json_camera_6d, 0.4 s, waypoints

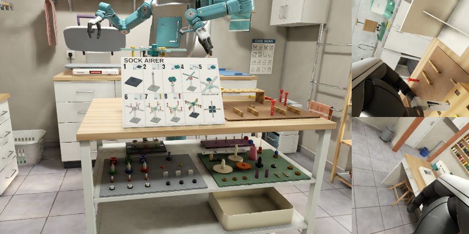R -546 -540 1783, -5 97 23, -59 15 -79, 27, tips 15 18 124, 15 76 125, 6 44 75. L 176 -339 1411, 37 86 36, -28 -26 92, 5, tips 14 -35 124, 16 -65 125, 7 -45 63. Base. Camera 1208, 2 -96 -27
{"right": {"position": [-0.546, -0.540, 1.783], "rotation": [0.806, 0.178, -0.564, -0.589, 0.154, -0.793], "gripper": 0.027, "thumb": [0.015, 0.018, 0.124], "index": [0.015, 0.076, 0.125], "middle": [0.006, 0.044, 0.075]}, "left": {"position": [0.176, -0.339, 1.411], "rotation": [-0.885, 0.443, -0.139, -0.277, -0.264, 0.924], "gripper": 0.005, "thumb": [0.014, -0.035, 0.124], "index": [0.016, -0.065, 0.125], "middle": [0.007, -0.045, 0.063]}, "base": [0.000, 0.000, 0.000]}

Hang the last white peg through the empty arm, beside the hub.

{"right": {"position": [-0.546, -0.540, 1.783], "rotation": [0.806, 0.176, -0.564, -0.589, 0.153, -0.794], "gripper": 0.027, "thumb": [0.015, 0.017, 0.124], "index": [0.015, 0.076, 0.125], "middle": [0.006, 0.044, 0.075]}, "left": {"position": [0.055, -0.429, 1.419], "rotation": [-0.864, 0.458, -0.212, -0.354, -0.252, 0.901], "gripper": 0.000, "thumb": [0.015, -0.045, 0.121], "index": [0.017, -0.055, 0.122], "middle": [0.007, -0.045, 0.063]}, "base": [0.000, 0.000, 0.000]}
